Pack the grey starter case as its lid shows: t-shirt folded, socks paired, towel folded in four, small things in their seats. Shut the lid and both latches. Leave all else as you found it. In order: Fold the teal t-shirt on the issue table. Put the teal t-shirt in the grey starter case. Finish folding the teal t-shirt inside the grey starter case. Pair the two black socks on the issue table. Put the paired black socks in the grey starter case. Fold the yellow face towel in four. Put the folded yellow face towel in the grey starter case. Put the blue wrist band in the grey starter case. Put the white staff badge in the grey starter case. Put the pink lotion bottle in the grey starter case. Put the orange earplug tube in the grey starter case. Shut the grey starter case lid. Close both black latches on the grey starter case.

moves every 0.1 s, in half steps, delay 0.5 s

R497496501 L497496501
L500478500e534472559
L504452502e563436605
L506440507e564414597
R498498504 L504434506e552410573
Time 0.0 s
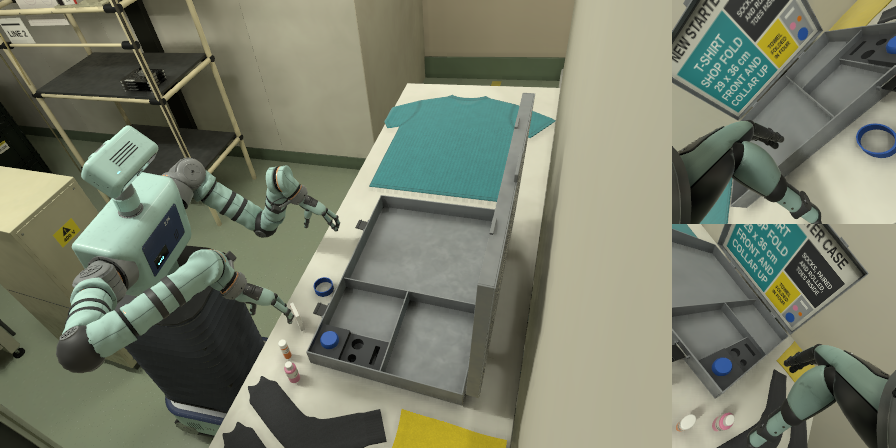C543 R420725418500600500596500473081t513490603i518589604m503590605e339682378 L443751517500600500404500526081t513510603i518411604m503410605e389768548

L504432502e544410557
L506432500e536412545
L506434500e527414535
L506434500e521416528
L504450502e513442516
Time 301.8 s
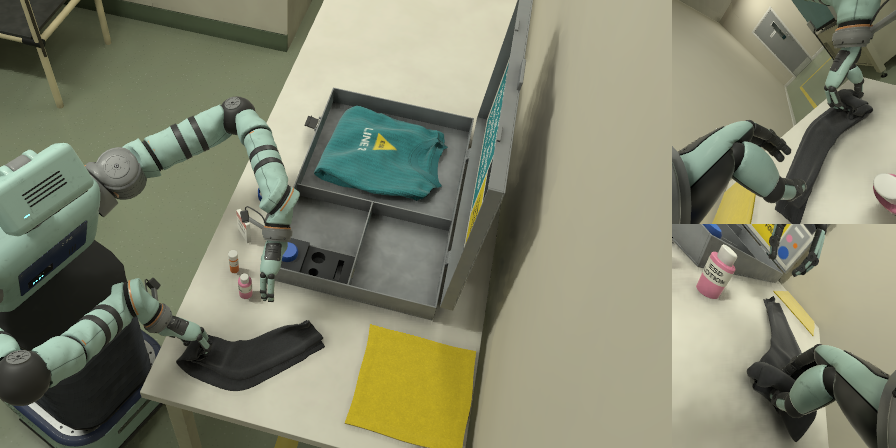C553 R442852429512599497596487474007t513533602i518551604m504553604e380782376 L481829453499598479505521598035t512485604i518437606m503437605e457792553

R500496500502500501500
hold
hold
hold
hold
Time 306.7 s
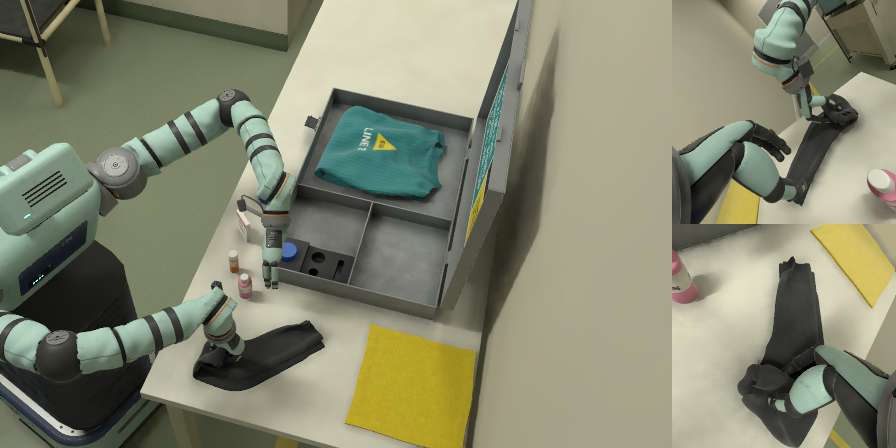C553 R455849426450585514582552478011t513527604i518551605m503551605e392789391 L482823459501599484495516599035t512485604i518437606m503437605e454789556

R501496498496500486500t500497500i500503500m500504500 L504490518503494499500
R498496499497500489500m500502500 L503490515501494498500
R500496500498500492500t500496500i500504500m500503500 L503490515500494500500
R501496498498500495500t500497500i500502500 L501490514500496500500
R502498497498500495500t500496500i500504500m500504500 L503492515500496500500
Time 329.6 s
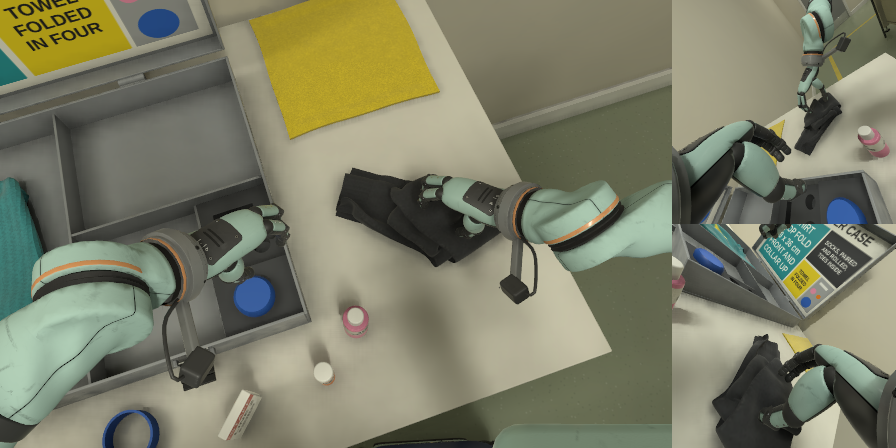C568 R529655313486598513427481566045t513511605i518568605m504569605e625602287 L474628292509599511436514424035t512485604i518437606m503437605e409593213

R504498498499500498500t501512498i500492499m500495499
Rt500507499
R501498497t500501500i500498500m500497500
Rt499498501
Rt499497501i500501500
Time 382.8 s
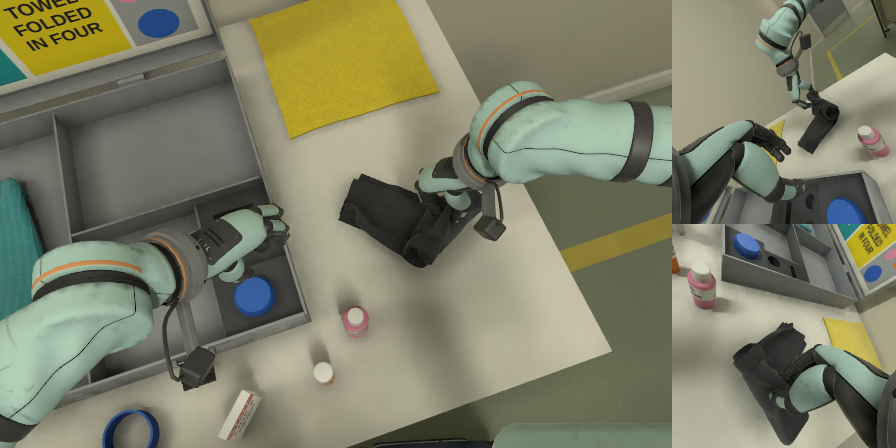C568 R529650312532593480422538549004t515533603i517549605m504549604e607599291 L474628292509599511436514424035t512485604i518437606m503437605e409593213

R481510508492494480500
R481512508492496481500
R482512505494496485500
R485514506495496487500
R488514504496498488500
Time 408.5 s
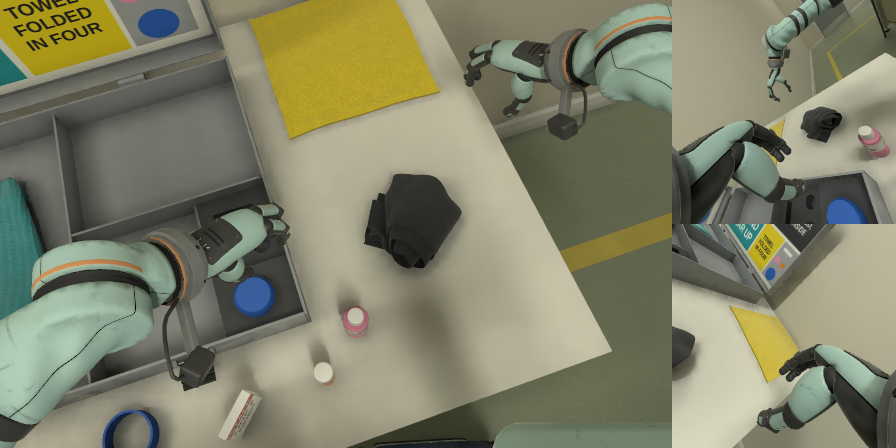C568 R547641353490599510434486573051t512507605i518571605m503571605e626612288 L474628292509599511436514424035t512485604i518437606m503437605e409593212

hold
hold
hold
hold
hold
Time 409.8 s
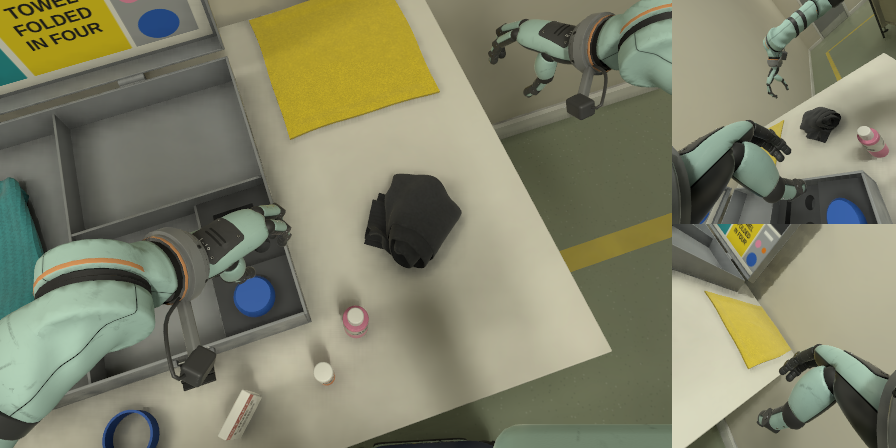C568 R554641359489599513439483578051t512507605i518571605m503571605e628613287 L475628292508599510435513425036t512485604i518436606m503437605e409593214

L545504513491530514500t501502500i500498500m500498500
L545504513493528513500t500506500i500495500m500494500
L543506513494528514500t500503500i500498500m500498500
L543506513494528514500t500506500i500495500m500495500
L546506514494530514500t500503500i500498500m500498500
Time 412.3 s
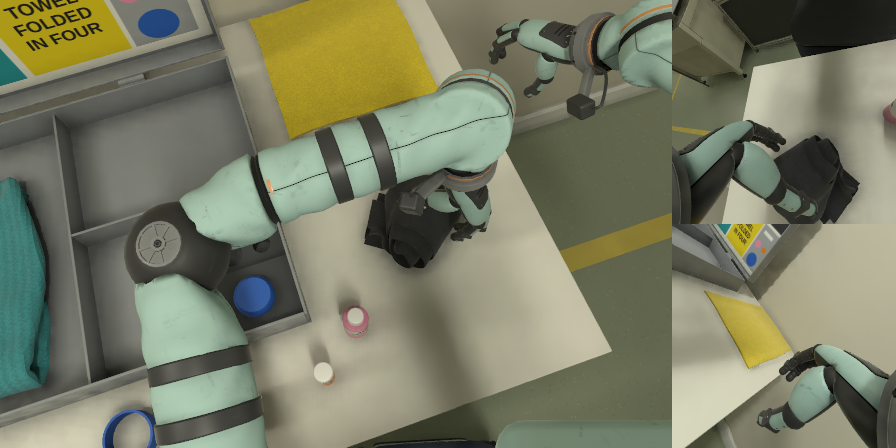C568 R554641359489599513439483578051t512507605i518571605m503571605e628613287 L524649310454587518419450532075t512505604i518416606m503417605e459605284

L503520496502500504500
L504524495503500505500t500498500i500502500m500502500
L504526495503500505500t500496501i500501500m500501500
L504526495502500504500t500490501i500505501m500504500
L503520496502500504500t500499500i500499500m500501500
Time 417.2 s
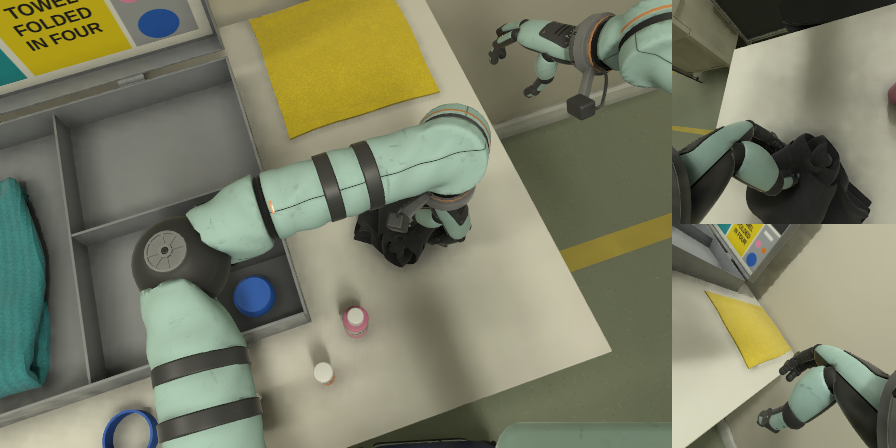C568 R554641359489599513439483578051t512507605i518571605m503571605e628613287 L521663312452585520421448532013t513472603i517447604m503446604e457614284

L497500499501500502500i499510497
Lt501484494m501505499
hold
hold
Li500510497
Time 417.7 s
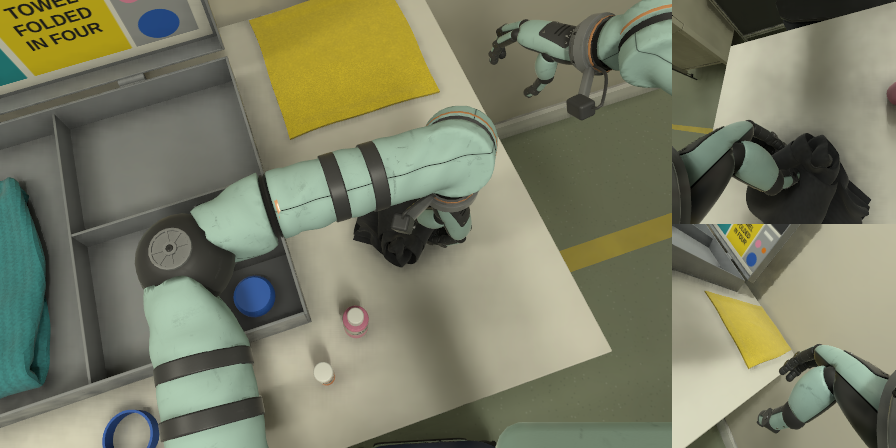C568 R554641359489599513439483578051t512507605i518571605m503571605e628613287 L521663312449584521423445531012t513471603i518448604m503446604e458613285

L497494499499500498500
L497482499498500496500t501483494
L496470500497500495500m500505498
L494458501497500490500
L492448502495500487500t501483494
L489446501495498487500i500511496
L488448502495496487500
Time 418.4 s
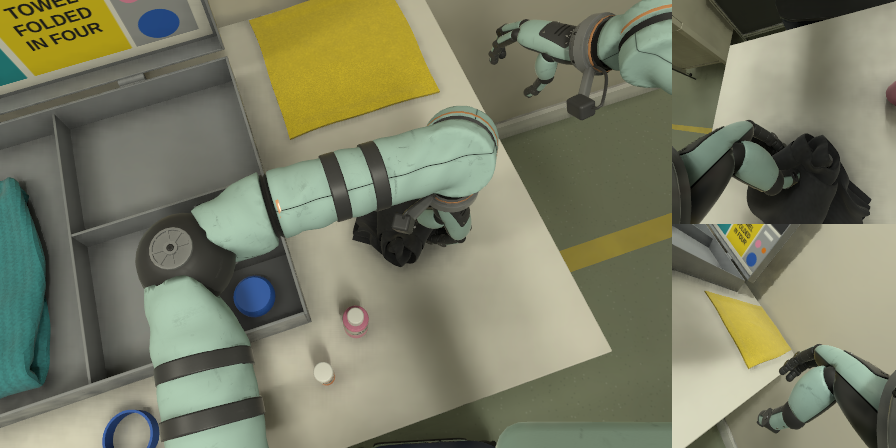C568 R554641359489599513439483578051t512507605i518571605m503571605e628613287 L521662312449584521423445532012t513472604i517448605m504447605e459613285

L486448503494494485500
L484448504496492484500m500506498
L482450505496488484500
L480450504495484482500
L480450504495482482500
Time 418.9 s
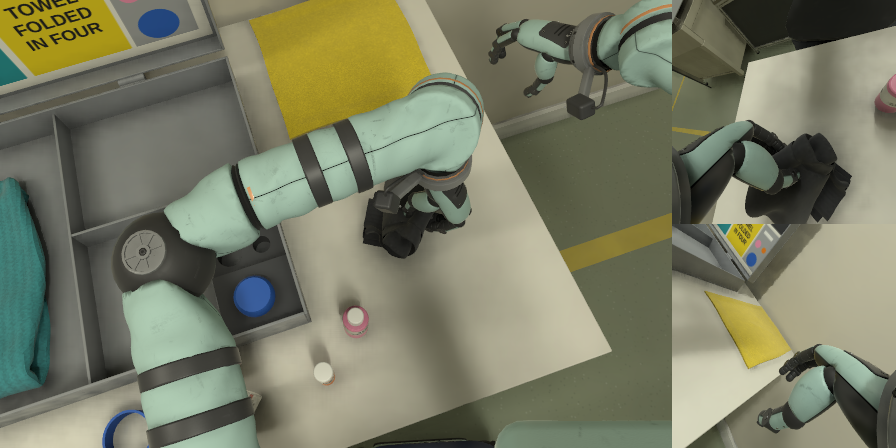C568 R554641359489599513439483578051t512507605i518571605m503571605e628613287 L519652312457589517418454533011t514471604i518448605m504447605e455608283

L480456504494484485500
L483466502495488487500
L489478501497492490500
L495490498
L499496498500498500500
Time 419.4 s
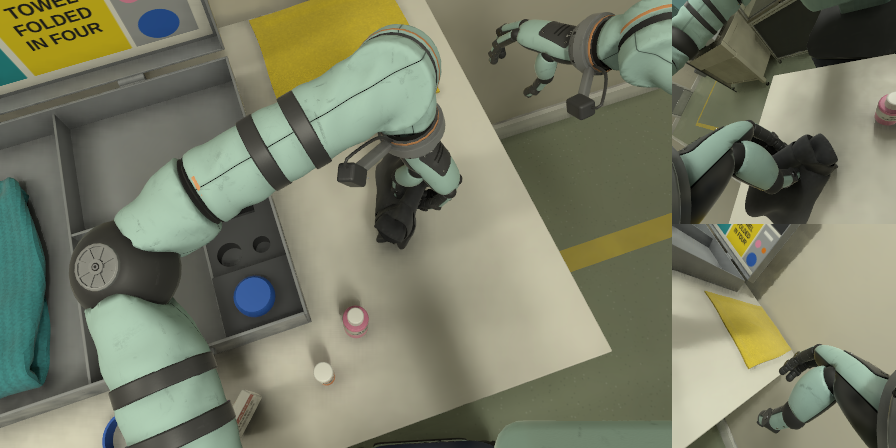C568 R554641359489599513439483578051t512507605i518571605m503571605e628613287 L515638314470595510409469526011t513471604i518448605m504447605e448604279

hold
hold
hold
hold
hold
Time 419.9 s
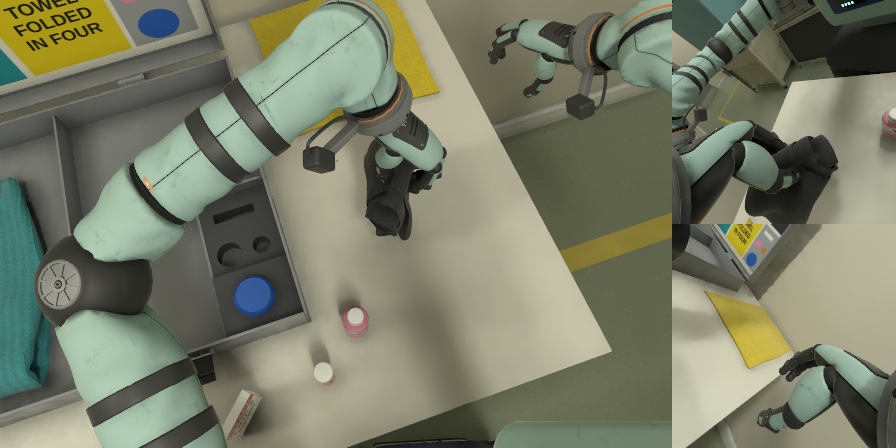C568 R554641359489599513439483578051t512507605i518571605m503571605e628613287 L512631315480598504404479518011t513471604i518448605m504447605e443603277

hold
hold
hold
hold
hold
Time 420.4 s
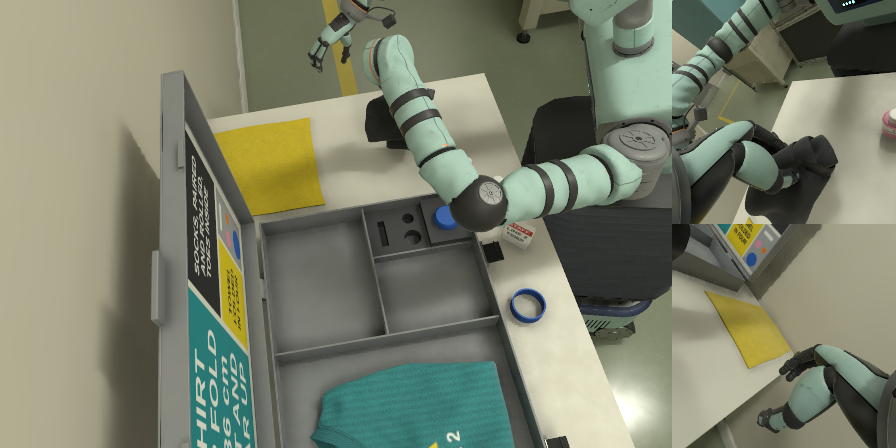C559 R484727491485599491413483453051t512507605i518571605m503571605e567699552 L521717442493598480467479408011t513471604i518448605m504447605e547688369

hold
hold
hold
hold
hold
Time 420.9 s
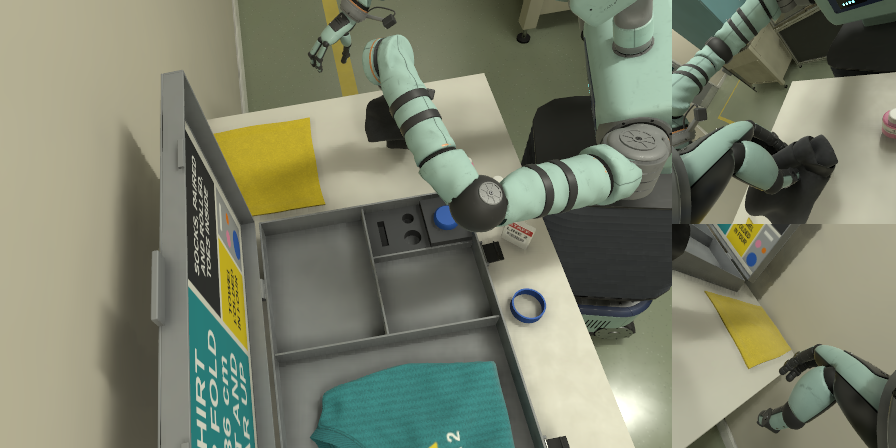C559 R484727491485599491413483453051t512507605i518571605m503571605e567699552 L521717442493598480467479408011t513471604i518448605m504447605e547688369

hold
hold
hold
hold
hold
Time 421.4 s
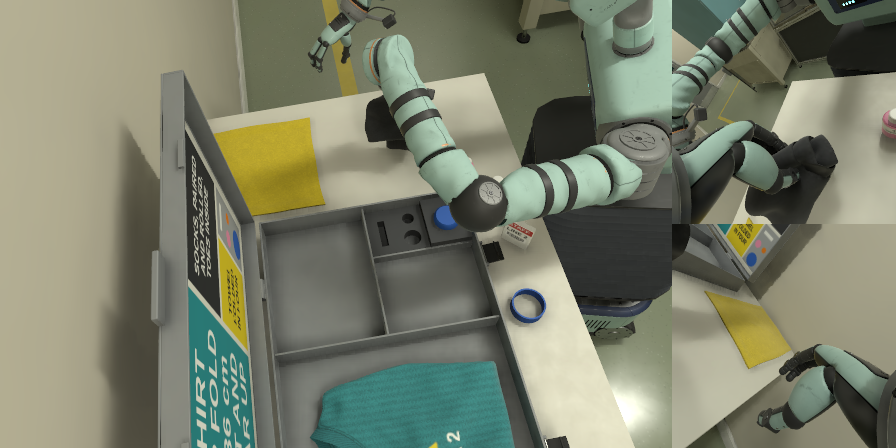C559 R484727491485599491413483453051t512507605i518571605m503571605e567699552 L521717442493598480467479408011t513471604i518448605m504447605e547688369

hold
hold
hold
hold
hold
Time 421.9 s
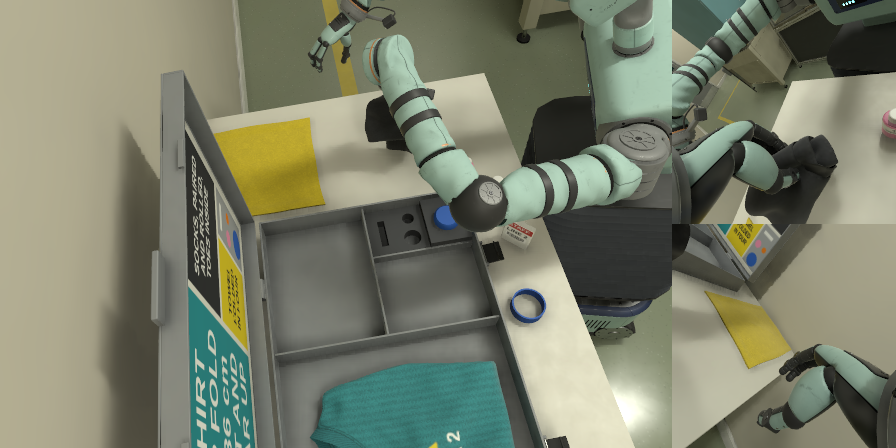C559 R484727491485599491413483453051t512507605i518571605m503571605e567699552 L521717442493598480467479408011t513471604i518448605m504447605e547688369

hold
L499488488503494500500
L493478478506486498500
L489468468508478497500
L484462459509474498500
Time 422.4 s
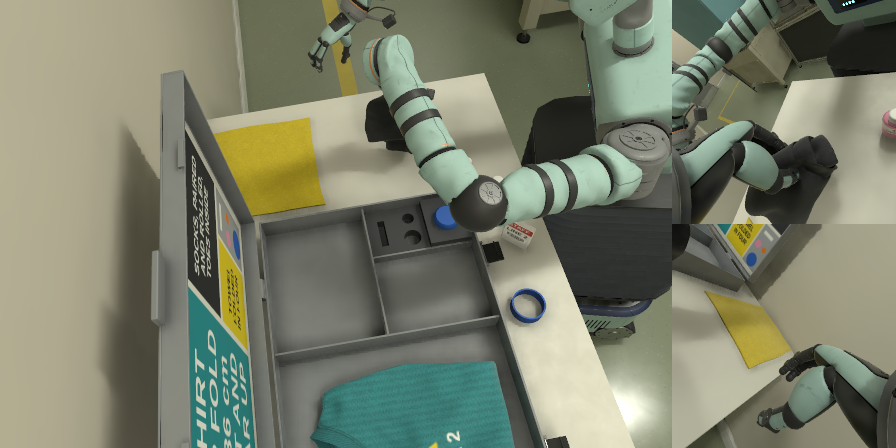C559 R484727491485599491413483453051t512507605i518571605m503571605e567699552 L521717442493598480467479408011t513471604i518448605m504447605e547688369

L483462458509472498500
L483466458509470498500
L483474458507472500500
L483482458507472500500t503483494
L483490458506470501500
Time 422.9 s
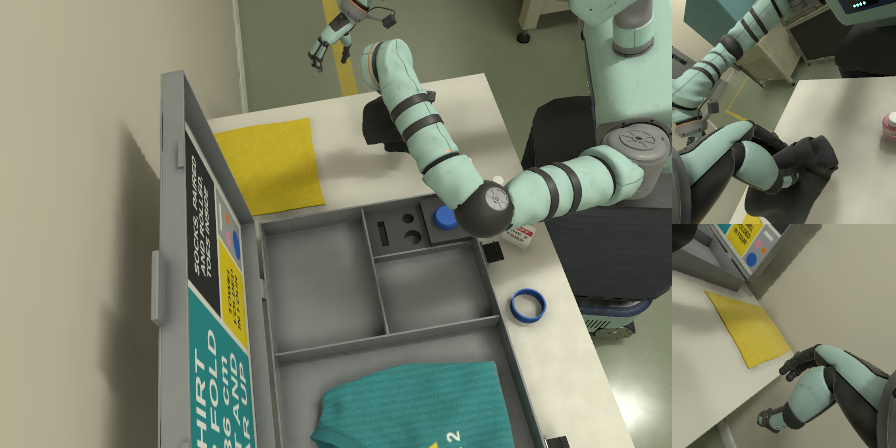C559 R484727491485599491413483453051t512507605i518571605m503571605e567699552 L519713438496598483476483404011t512471604i518448605m504446605e549687365

L483494458505470504500
L483496458504470502500
L483498458504470502500
L483498458504470502500
L485496456504470502500
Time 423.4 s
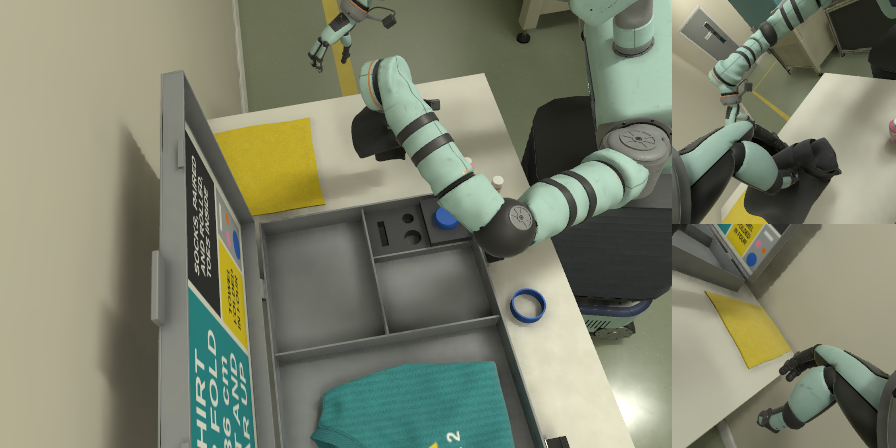C559 R484727491485599491413483453051t512507605i518571605m503571605e567699552 L514706427501600491503491400011t511471604i519448605m504446605e555685355

L483496455504470502500
L482496456502470503500
L483496458502470503500
L484496459501470502500
L484496459501470502500
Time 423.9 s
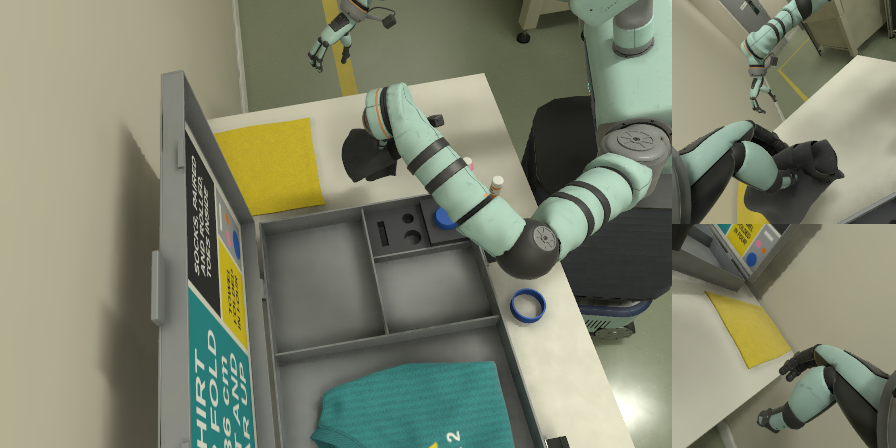C559 R484727491485599491413483453051t512507605i518571605m503571605e567699552 L508706415501600495532495405011t510470604i519448605m504446605e562685346

L485496456502470503500
L486496458502470503500
L484496459502470503500
L485498461502470503500
L487498462502470503500
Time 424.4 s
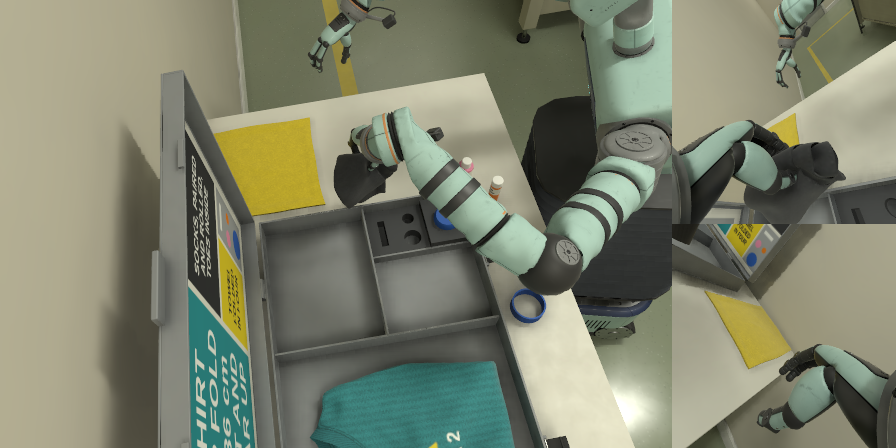C559 R484727491485599491413483453051t512507605i518571605m503571605e567699552 L503706404500600499555499417011t509471604i519449605m504446605e568685340

L487496462502470503500
L487496462501470504500
L488498464502470506500
L489502466502470506500
L489508466501470504500
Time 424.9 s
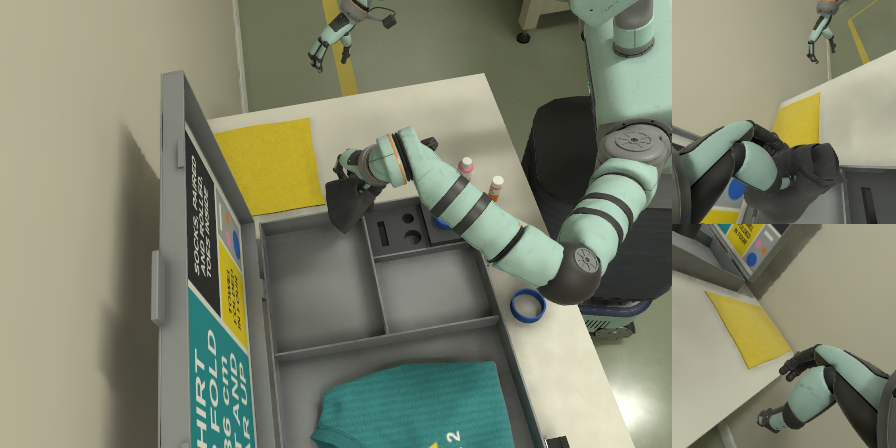C559 R484727491485599491413483453051t512507605i518571605m503571605e567699552 L498706392498600501577502436010t508471604i519449604m504446605e574684335

L490512467501470504500
L491518469502470506500
L491522469500470507500
L491526469499470506500e502502499
L491528472499472506500
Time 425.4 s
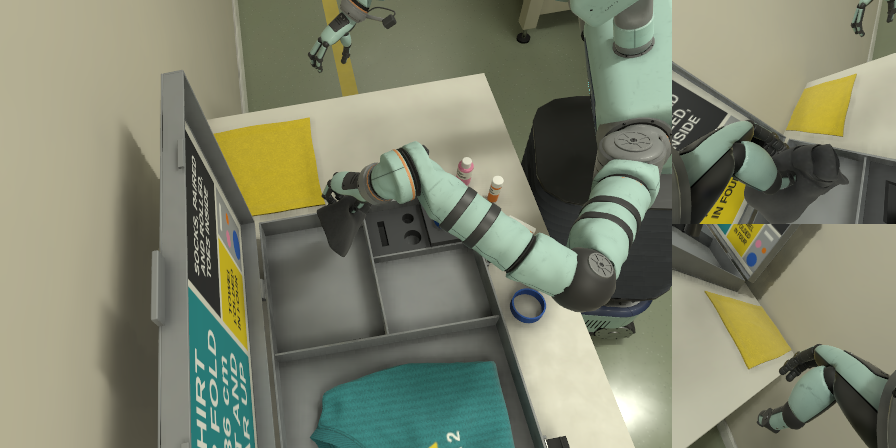C559 R484727491485599491413483453051t512507605i518571605m503571605e567699552 L493707381494600503593507463010t508470603i519450604m504446605e578684333

L491528472500472507500
L492528473499472508500
L494524479499476506500
L498514487500484503500
L501506494498492501500
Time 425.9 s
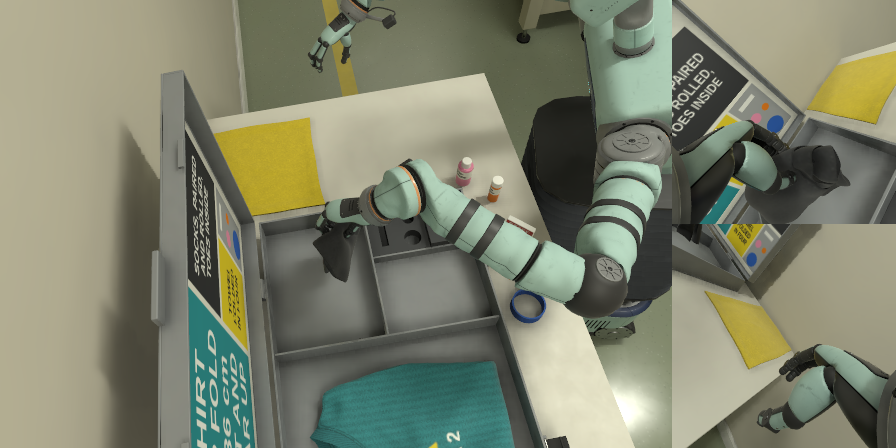C559 R484727491485599491413483453051t512507605i518571605m503571605e567699552 L490712372489599501599511488010t507470603i519450604m504446605e581684331

hold
hold
hold
hold
hold
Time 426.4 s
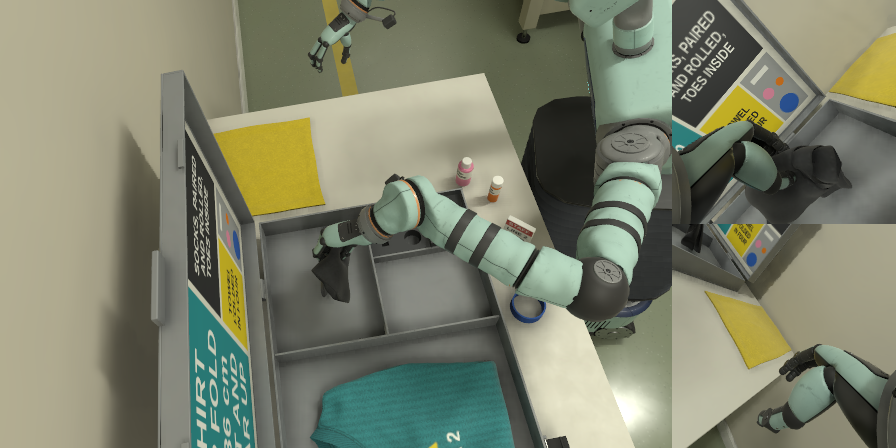C559 R484727491485599491413483453051t512507605i518571605m503571605e567699552 L486721365483599498598517513010t507470603i519450604m504446605e582686330

L502494503
L504494505
L502496503
hold
hold
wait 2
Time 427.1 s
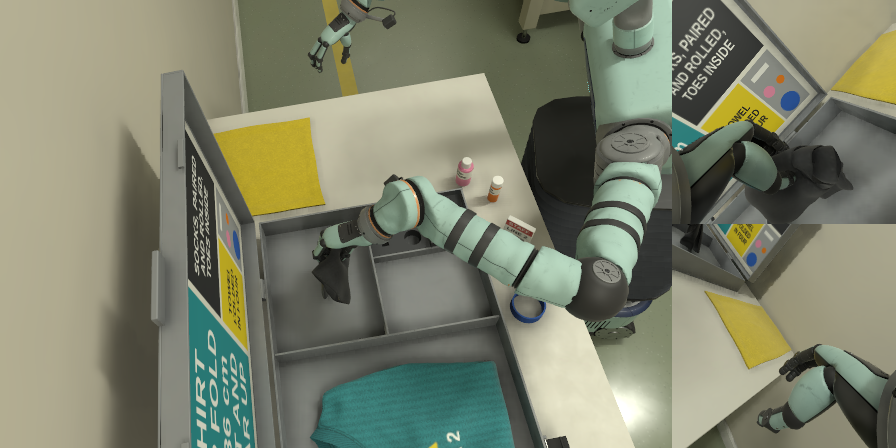C559 R484727491485599491413483453051t512507605i518571605m503571605e567699552 L486721365483599497597517514010t507470603i519450604m504446605e582686330

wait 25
L501500502502500496500
L496504501503500490500
L490508500502498486500
L487510500502498483500
L483508498502500483500
L480506497502500483500
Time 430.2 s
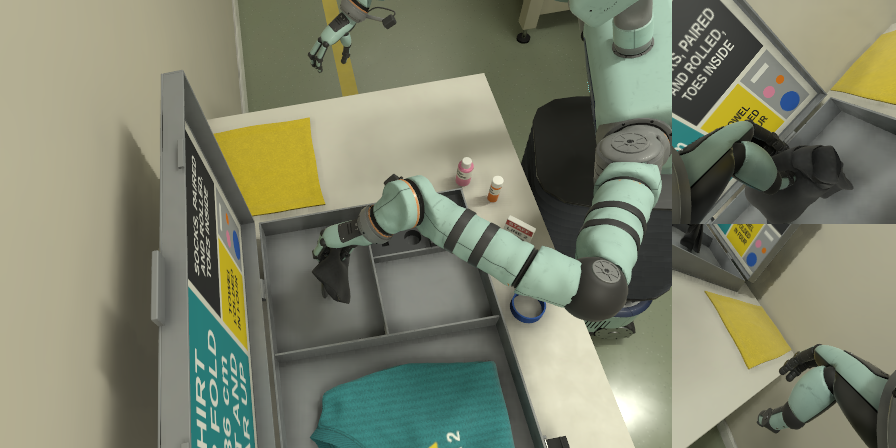C559 R484727491485599491413483453051t512507605i518571605m503571605e567699552 L486721365483599497598517514010t507470603i519450604m504446605e581686330

L478506497501500484500
L478506497500500487500
L479506499
L482506499500498497500
L483508498
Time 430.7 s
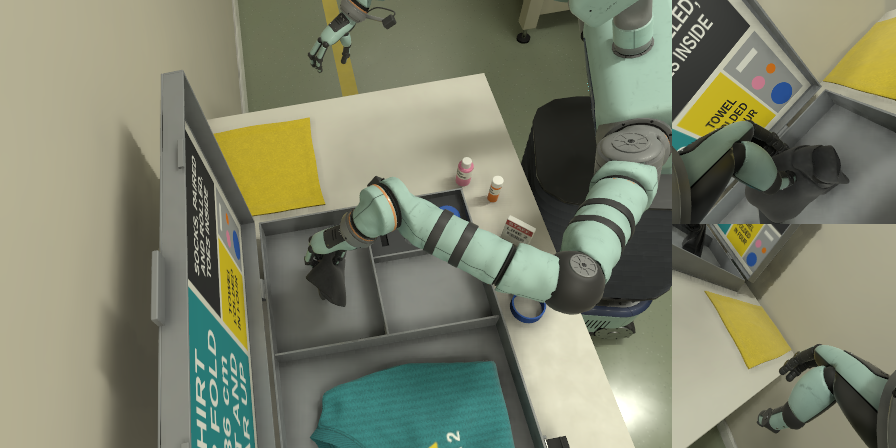C559 R484727491485599491413483453051t512507605i518571605m503571605e567699552 L483724364498600500599502515010t507471603i518450604m504446605e575687333

L482508496
L482510499
L482510499e483506518
L487506500
L493502500
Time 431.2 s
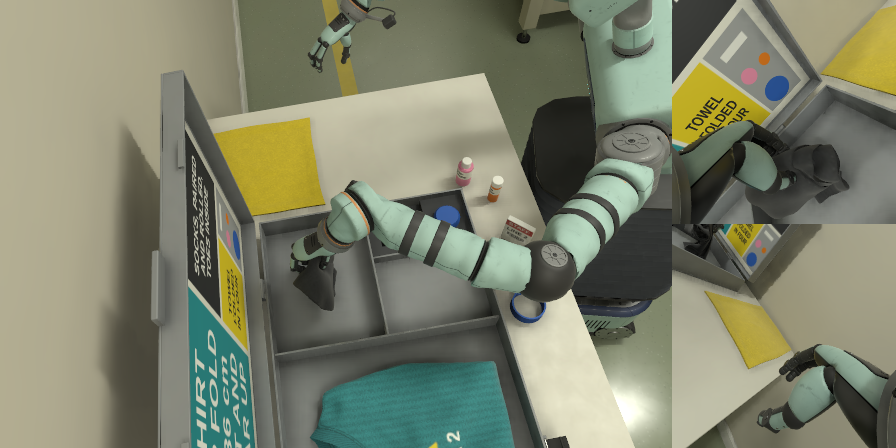C559 R484727491485599491413483453051t512507605i518571605m503571605e567699552 L477727363507600501599493515010t507471604i518450604m504446605e567690339

hold
hold
L503496500
hold
hold
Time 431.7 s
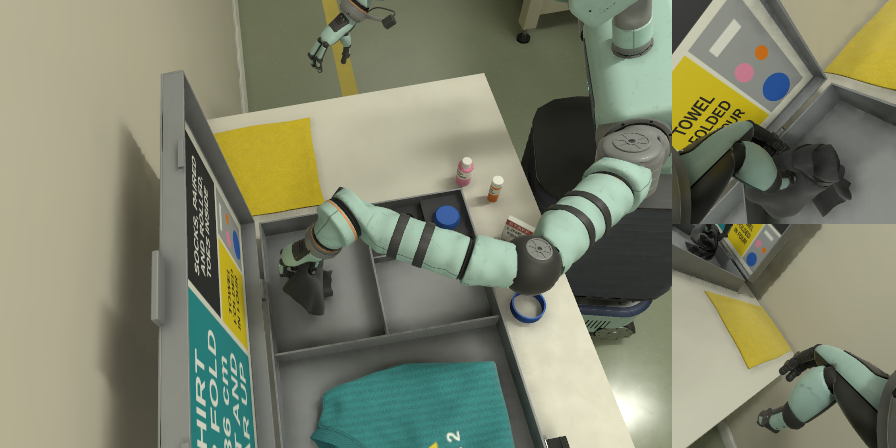C559 R484727491485599491413483453051t512507605i518571605m503571605e567699552 L472730363508600501599492515010t507471604i518450604m504446605e563691343

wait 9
L501500502499500506500
L500504500498500511500
L500510500496500515500
L500514500497500520500
L503514500497500522500
L504512502496500521500
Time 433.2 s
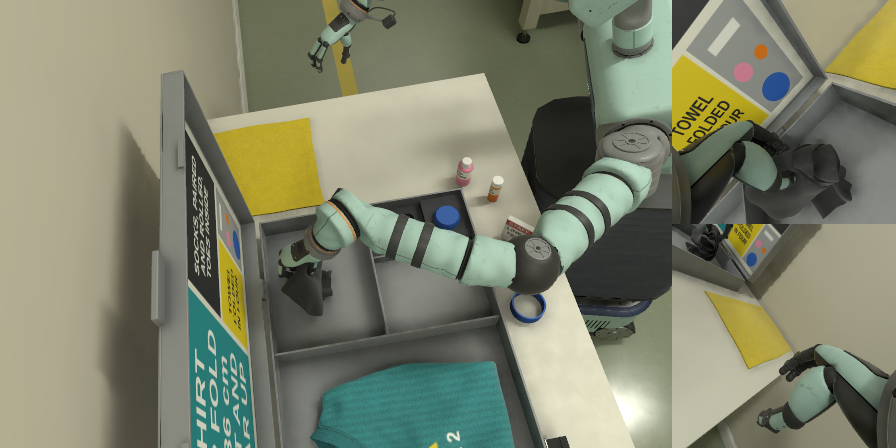C559 R484727491485599491413483453051t512507605i518571605m503571605e567699552 L471731363507600501599493515010t507471604i518450604m504446605e563691343

L507512502496500521500
L510510503497500522500
L512510503497500522500
L517510502499500521500t507483494
L518510504497500520500
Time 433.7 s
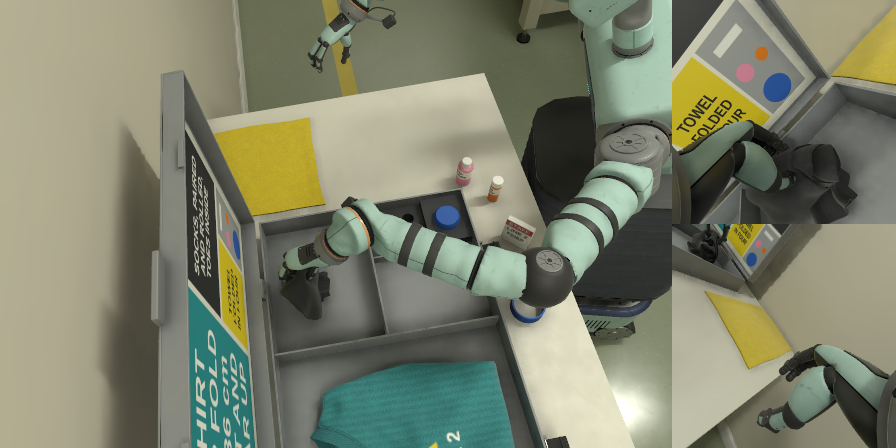C559 R484727491485599491413483453051t512507605i518571605m503571605e567699552 L470735362489599498598511515010t507471604i518450604m504446605e567693338

L519512505497500520500
L520512503496500518500
L521510504498500514500
L521510504498500511500
L521508504497500510500
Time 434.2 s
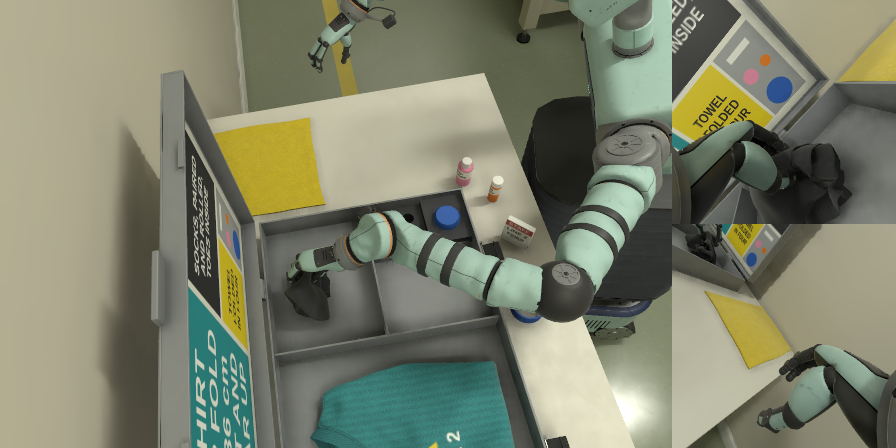C559 R484727491485599491413483453051t512507605i518571605m503571605e567699552 L472739363469595496594531514010t507470603i518450604m504446605e573695333

L517506502499500506500
L511502502500500503500
L507498502
hold
hold
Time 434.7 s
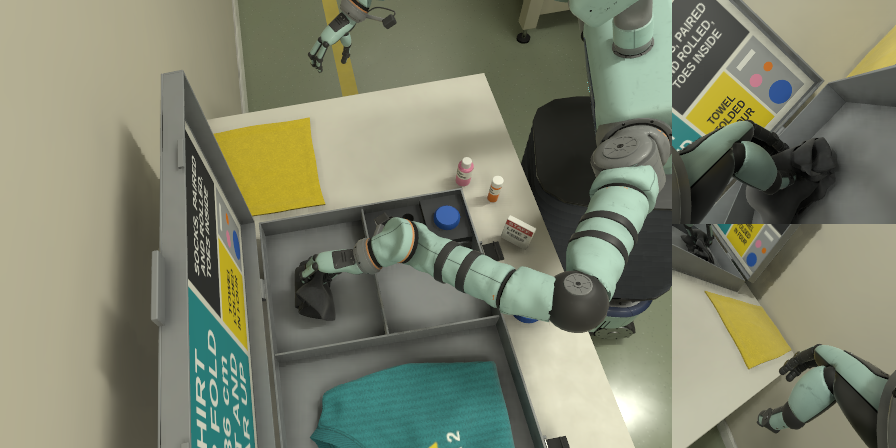C559 R484727491485599491413483453051t512507605i518571605m503571605e567699552 L477742363456589493589545513010t508470603i519450604m504446605e578696330

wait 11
L504498502
L506496501500500497500
L507496500
L507496502500500497500
L507496502
L507498502
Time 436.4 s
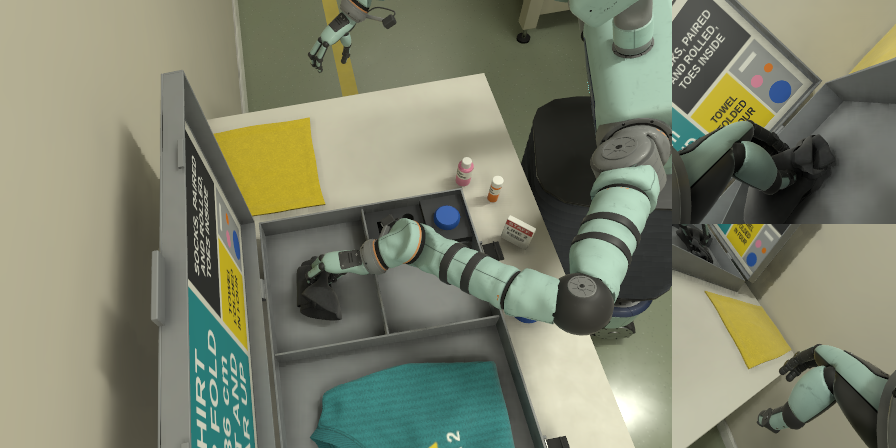C559 R484727491485599491413483453051t512507605i518571605m503571605e567699552 L478743364454589493588546513010t508470603i518450604m504446605e580697329

L510498503
hold
L507498502
L506498501502498499500
L506496501502498496500
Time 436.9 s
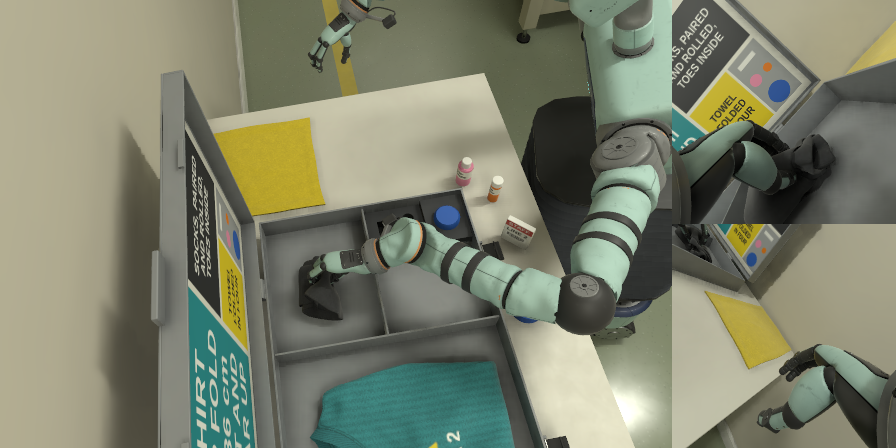C559 R484727491485599491413483453051t512507605i518571605m503571605e567699552 L480743364456590493589544513010t508470603i518450604m504446605e581696328

L504496502501500494500
L504496502501502494500
L504496502501500494500t506488496i499507498m500506498
L503496500501500494500t505498499i499500500m500502499
L506498501501500492500t505505501i499496501m499500500
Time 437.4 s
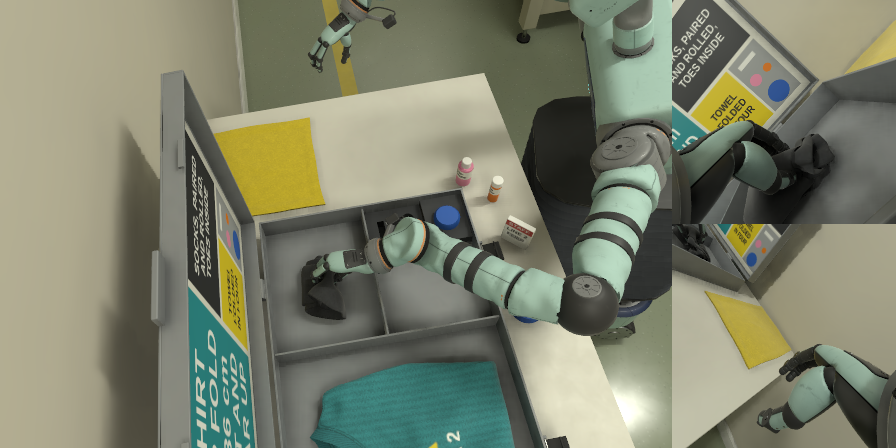C559 R484727491485599491413483453051t512507605i518571605m503571605e567699552 L481744364456590494589544513010t508470603i518450604m504446605e581696328

L508498501502500489500t504505501i499496501m499499500
L507496502502500486500t504506501i500495501m499497500
L507496502502500483500i500496500m500498500
L506496501502498483500t502506500i500494500m500496500
L507494502504500485500t500502500i500496500m500498500
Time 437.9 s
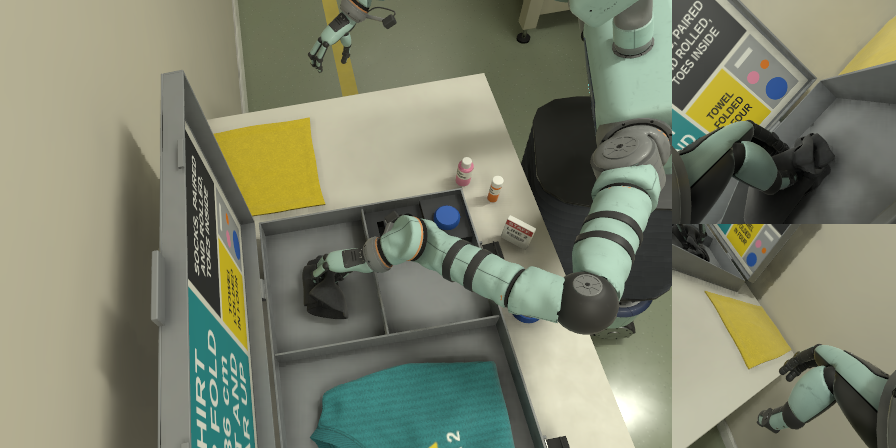C559 R484727491485599491413483453051t512507605i518571605m503571605e567699552 L482743364462592495591539513011t509471604i518449605m504446605e581695328

L507494502504500485500t499503500i500493500m500496499
L507494502502500486500t499501500i500495500
L505496504502500483500t499503499i500494499m501495499
L504494502502500483500
L504494502502500483500t500504500i500495500m501495500e481494512
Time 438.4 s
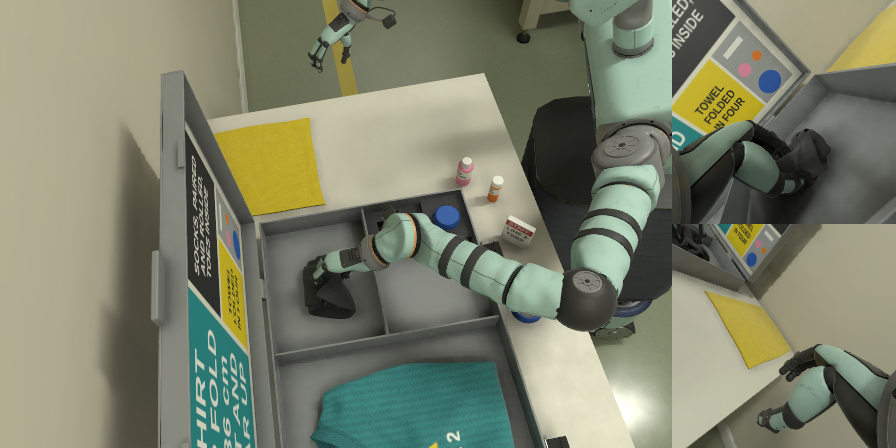C559 R484727491485599491413483453051t512507605i518571605m503571605e567699552 L483744364475597496596526514025t514480605i518442605m503442606e580693329

L504492502502500486500t500504500i500495500m500496500
L504492502502500489500m500497500
Lt500502500
L503496500500500497500i501500500
Lt500496500i500502501
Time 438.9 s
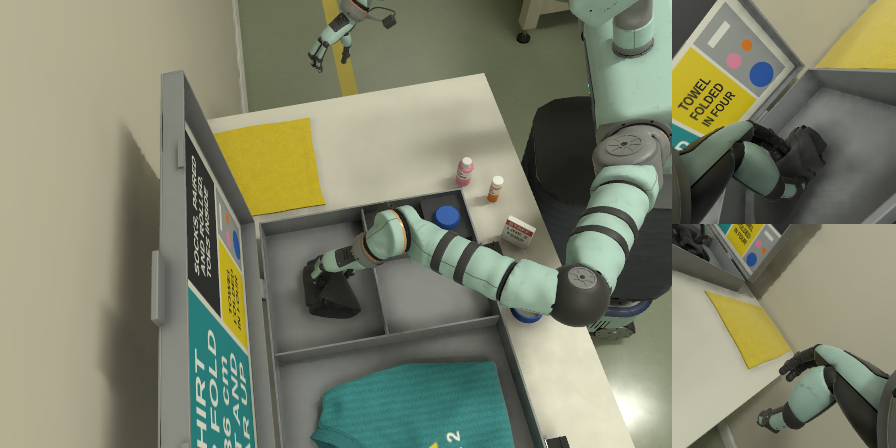C559 R484727491485599491413483453051t512507605i518571605m503571605e567699552 L485743365488599498598512515035t513483604i517435605m504436605e578693331

Lt500490499i500506500m500503500
Lt501484498i499510500m500505500
Lt501486497i500509499m500505500
L503488500t500495499i500505500
L503476500t500505501i501500500
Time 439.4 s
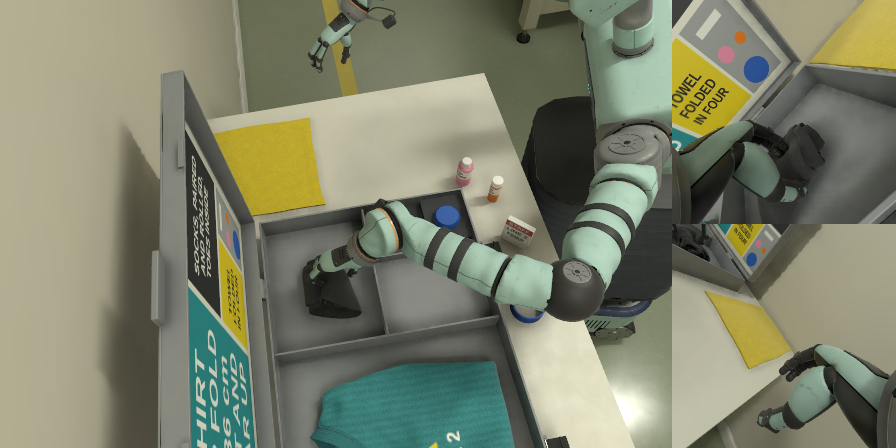C559 R484727491485599491413483453051t512507605i518571605m503571605e567699552 L486743365499600500599501515045t513487604i518430605m504431605e576691332

L504462502t499517502i500492500m500495500
L507450502t499518502i500490501m499494501
L510444507498504501500
L515442514500508503500i500497500m500498500
L523450523500512507500
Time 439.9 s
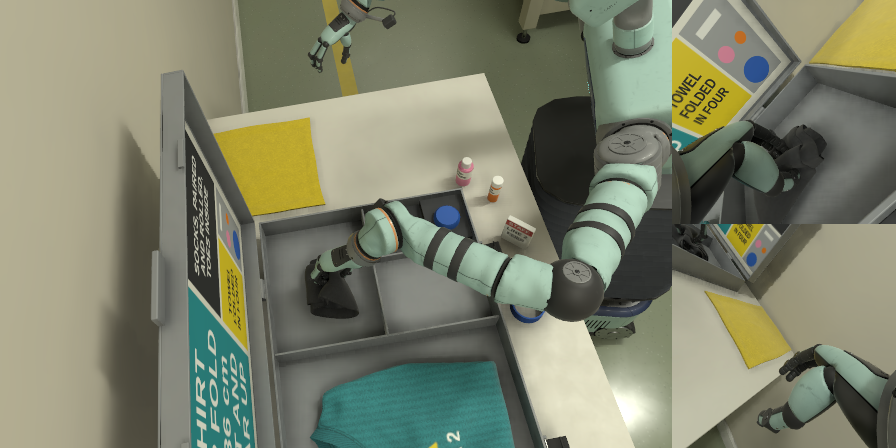C559 R484727491485599491413483453051t512507605i518571605m503571605e567699552 L486742365499600500599501515022t514472602i518440605m504436605e576691332

L530458533500518510500
L533464537500522510500
L536472541500524510500
L531480534500522510500
L522486526500516507500
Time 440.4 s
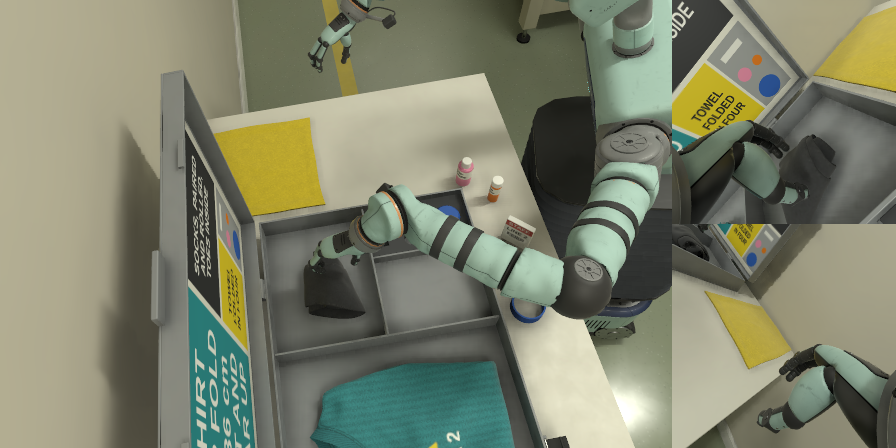C559 R484727491485599491413483453051t512507605i518571605m503571605e567699552 L487729366498600500599502512048t512491605i518430606m503430605e578688332

L514492515
hold
hold
L501496502
L502496506500502500500 B501500501
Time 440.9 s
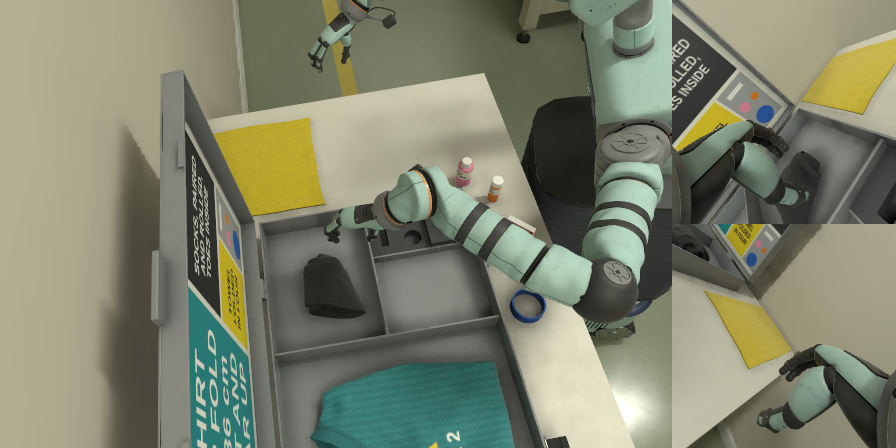C559 R484727491485599491413483453051t512507605i518571605m503571605e567699552 L495721375488599501599512492049t512491605i518430605m504430605e585685329

L501496512 B502500504
L498498517500504500500 B503499508
L495498524500506500500 B504499512
L497496532500506500500 B504499515
L497496535500506500500 B505499517
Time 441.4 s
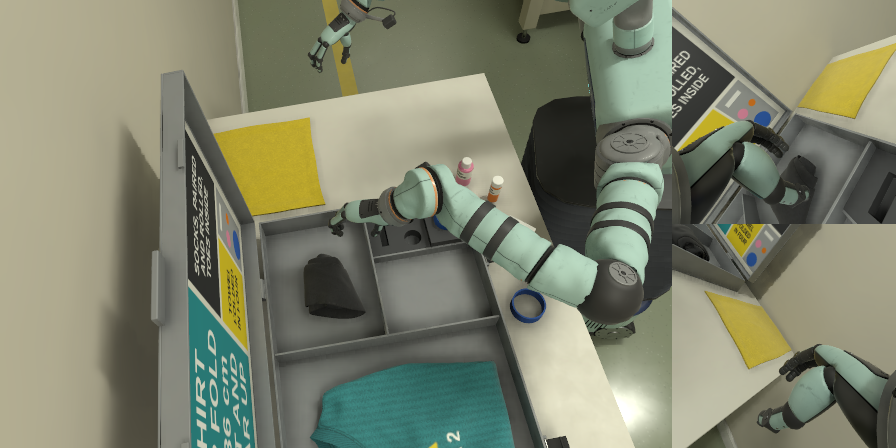C559 R484727491485599491413483453051t512507605i518571605m503571605e567699552 L497721377487599502598513489049t512491605i518430605m504430605e586685328

L498496537501508502500 B507499519
L496498541501508502500 B507498520
L494498545500508500500 B507498521
L497494545500508500500 B507499521
L497496542500508500500 B507499521
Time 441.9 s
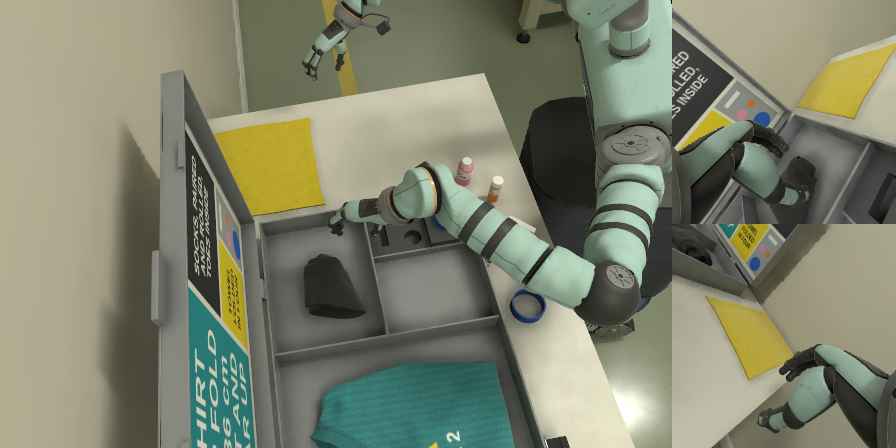C559 R480727484486599491415483449051t512507605i518571605m503571605e562699550 L497721377487599502598513489049t512491605i518430605m504430605e585685328

L496498538500508500500 B507498520
L497496535500508500500e474502512 B507498518
L497496532500506500500e476500511 B506499516
L499496528500506500500e480500510 B504499513
L500496520 B503499510
